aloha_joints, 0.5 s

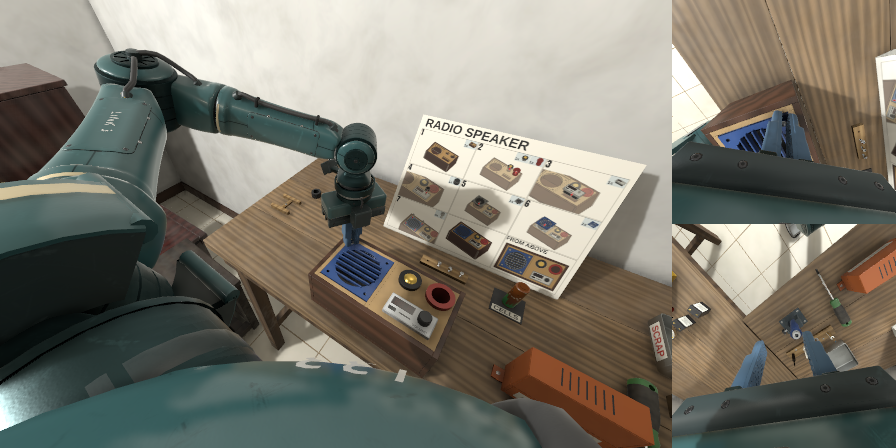R joints 118 90 -97 114 -81 108 -133, 334 -435 1064, 1 0 -100, 36 93 1, 49. L joints 103 57 -114 117 90 -75 -65, 402 243 914, 0 0 -100, 84 -55 0, 8. Torso joints 391. Base. Head 37 45. Camera 94 49 1321, 56 43 -71, 61 -80 0
[1.792, 0.995, -1.986, 2.035, 1.575, -1.310, -1.135, 0.07, 2.060, 1.572, -1.702, 1.989, -1.420, 1.888, -2.328, 0.44, 0.391, 0.000, 0.000, 0.000, 0.651, 0.786]

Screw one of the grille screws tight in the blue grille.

[1.761, 0.986, -1.954, 2.023, 1.570, -1.321, -1.896, 0.21, 2.057, 1.574, -1.704, 1.992, -1.423, 1.884, -2.328, 0.44, 0.392, 0.000, 0.000, 0.000, 0.650, 0.786]
